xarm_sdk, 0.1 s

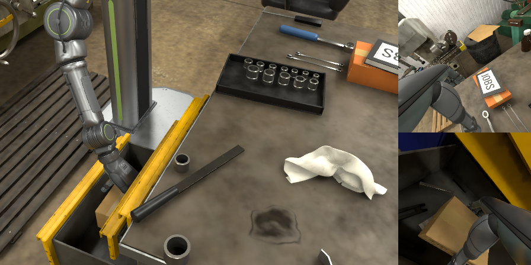R 191 -618 482, -12 -18 -98, 99 -2 -11, 114, tips 18 -21 144, 27 139 142, 5 129 149, -15 129 143, -38 133 116. L 708 -43 1210, 0 0 -100, -100 0 0, 114, tips 18 13 147, 25 -124 148, 5 -124 149, -15 -125 145, -33 -123 122. Camera 629 -1291 1516, -22 70 -68, 93 36 7
right.set_servo_cartesian([190.7, -618.2, 481.9, -173.3, 10.6, 90.2])
right.set_gripper_position(850)
right.move_thumb(18.4, -21.3, 143.9)
right.move_index(27.0, 138.6, 142.2)
right.move_middle(4.9, 129.1, 148.8)
right.move_ring(-15.3, 128.7, 143.5)
right.move_little(-37.8, 132.9, 115.5)
left.set_servo_cartesian([707.9, -43.2, 1209.9, 179.9, 0.1, -90.0])
left.set_gripper_position(850)
left.move_thumb(17.9, 12.6, 147.0)
left.move_index(25.1, -124.1, 148.4)
left.move_middle(4.8, -124.5, 149.1)
left.move_ring(-14.9, -125.3, 144.6)
left.move_little(-33.4, -122.9, 122.4)

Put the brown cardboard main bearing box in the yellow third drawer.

right.set_servo_cartesian([188.5, -618.7, 502.8, -173.3, 10.6, 90.1])
right.move_thumb(18.4, -21.8, 144.0)
right.move_index(27.1, 139.3, 142.1)
right.move_middle(4.9, 129.6, 148.9)
right.move_ring(-15.3, 129.3, 143.5)
right.move_little(-37.7, 133.0, 115.4)
left.set_servo_cartesian([707.8, -43.0, 1210.1, 179.8, 0.1, -90.0])
